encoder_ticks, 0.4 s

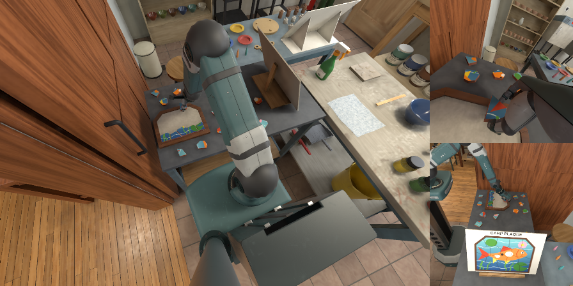R joints -4 47 110 -11 31, 619 72 55, 0 31 -95, 93 -35 -11, 26, tips 15 18 124, 15 74 125, 6 44 65. Torso joints 727. Base. Camera -3 149 817, 40 -17 -90, -40 -92 0
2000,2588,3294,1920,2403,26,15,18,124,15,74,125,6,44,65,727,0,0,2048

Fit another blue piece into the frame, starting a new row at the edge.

1893,2565,3348,1913,2460,11,15,25,123,15,67,124,6,44,65,727,0,0,2048
